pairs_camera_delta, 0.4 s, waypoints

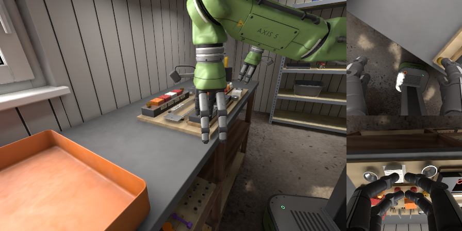R 381 -188 851, -18 82 54, -56 37 -74, 8, tips 18 -16 146, 18 8 145, -18 8 145, -18 -8 145. L 90 17 407, 7 91 40, 3 -40 91, 126, tips 18 74 147, 18 -74 147, -18 -74 147, -18 74 147. Base. Camera 1152, -6 -91 -40

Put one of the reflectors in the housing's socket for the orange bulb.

R: position x=-43 y=+39 z=-10 rotation rx=+11.8 ry=+13.3 rz=+17.7 grip=-1 thumb thumb_x=+0 thumb_y=+3 thumb_z=+1 index index_x=+0 index_y=+4 index_z=+2 middle middle_x=+0 middle_y=+4 middle_z=+2 ring ring_x=+0 ring_y=-4 ring_z=+2 | L: position x=+0 y=+0 z=+0
